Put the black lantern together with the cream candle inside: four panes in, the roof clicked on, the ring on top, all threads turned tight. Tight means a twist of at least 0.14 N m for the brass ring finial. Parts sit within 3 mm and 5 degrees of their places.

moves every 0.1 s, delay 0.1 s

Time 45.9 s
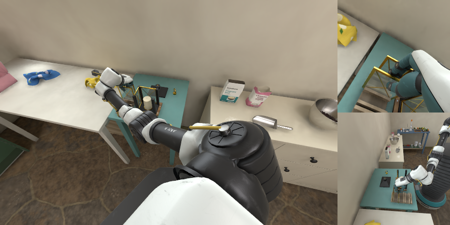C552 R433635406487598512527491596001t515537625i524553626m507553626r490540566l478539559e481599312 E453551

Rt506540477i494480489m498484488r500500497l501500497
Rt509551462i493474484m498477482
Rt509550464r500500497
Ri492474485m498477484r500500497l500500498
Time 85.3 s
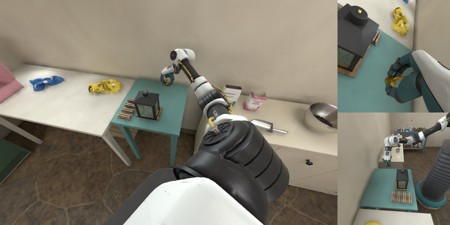C551 R496630414500600500406501535018t515530624i524563625m506564625r490543556l478542551e548594335 E453551

R461470466500498500500
R461470467
R462472467500498500500
R462475468
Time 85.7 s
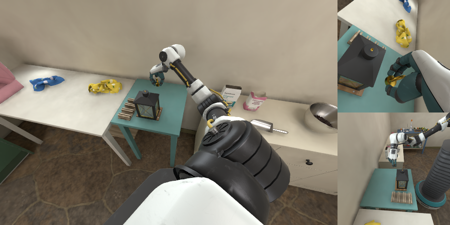C551 R480618401501600500406501533018t515530624i524563625m506564625r490543556l478542551e545598333 E453551

R465481470500498501500
R469489473
R477500479
R486508487499499500500
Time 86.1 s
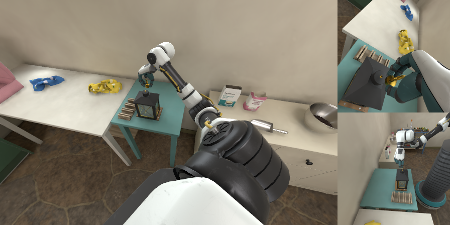C551 R469616392500600500405500532018t515530624i524563625m506564625r490543556l478542551e536603330 E453551

R493511493
R498507497500499500500
hold
Rt502514496i498493498
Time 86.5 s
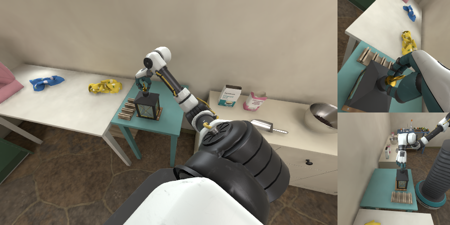C551 R468619391500600499405500531018t515530624i524563625m506564625r490543556l478542551e534605328 E453551

hold
hold
R499499499
R499501499501500500500
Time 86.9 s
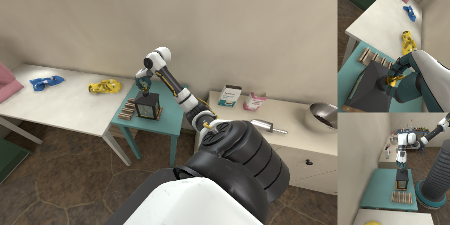C551 R468619391500600499405500531019t516530624i524563625m506564625r490543556l478542551e534605329 E453551

R499502499
R500502498
R500502499
R500502499
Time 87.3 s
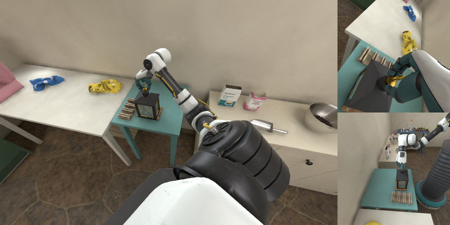C551 R468621391500600500405500531019t516530624i524563625m506564625r490543556l478542551e534606328 E453551

R500501499
R500500498
R500501498t500515496
R500498499
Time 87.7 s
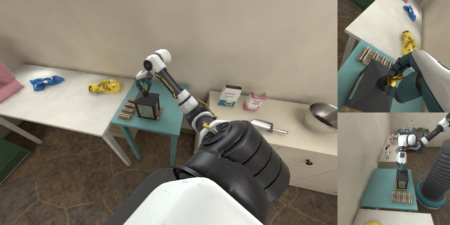C551 R468621391500600500405500531018t516530624i524563625m506563625r490543556l478542551e534606328 E453551

Rt500516495
hold
hold
hold
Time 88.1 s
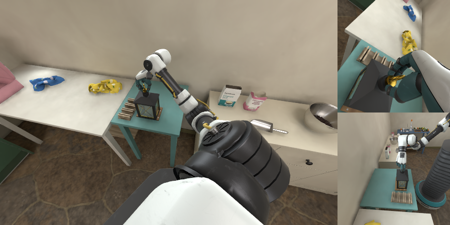C551 R468621391500600500405500531018t515530624i524563625m506564625r490543556l478542551e534606328 E453551

hold
hold
R501499500
R501499501t500515496
hold
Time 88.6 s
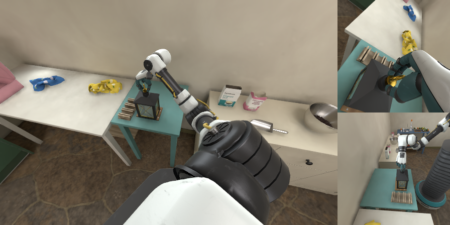C551 R468621392500600500405500531018t515530624i524563625m506564625r490543556l478542551e535606328 E453551

R500498500
R500499500
hold
Rt500513496i499494498
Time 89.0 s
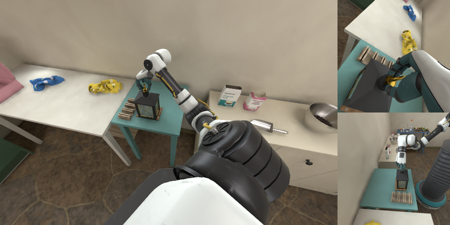C551 R468622392500600500405500531018t515530624i524563625m506564625r490543556l478542551e534606328 E453551

Rm500493497
R500499498t500512496
Rt500513496
R501499498t500515496i499493498m499492497
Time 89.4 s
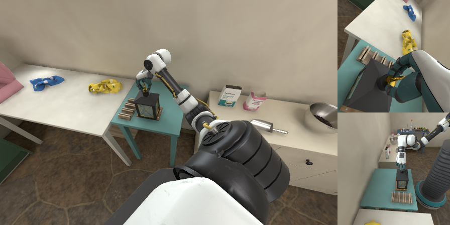C551 R468622392500600500405500531019t515530624i524563625m506564625r490543556l478542551e534606328 E453551

Rt500517495i499492498m499491497
R501499500t500518494i499491497m500490496
Rt500517494m500490496
R500499500t500515495m500491496
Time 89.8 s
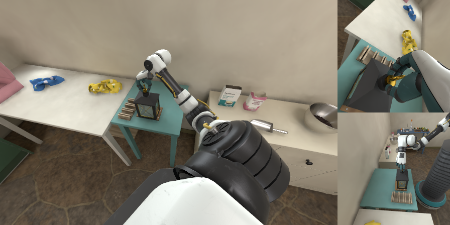C551 R468622392500600500405500531018t516531624i525563625m506564625r490543556l478542551e535606328 E453551

R500499499
Ri498492498
hold
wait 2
R500499499500520499500
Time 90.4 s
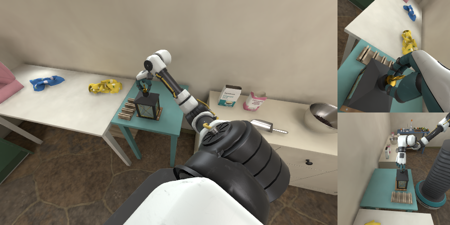C551 R468622392500600500405500532018t515530624i524563625m506563625r490543556l478542551e535606328 E453551

R500499499500540499500
R500499498500552500500
R500499499500553500500
R500499499500553500500
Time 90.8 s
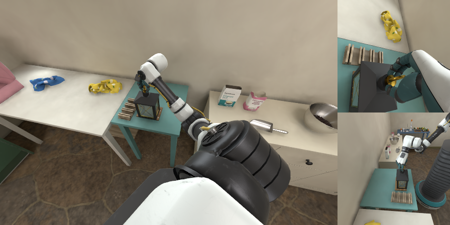C551 R468622392500600499445500583018t515530624i524563625m506563625r490543556l478542551e526614320 E453551

R500499499501553499500
R500499499501554499500
R500499499500553498500
R501499499500553499500
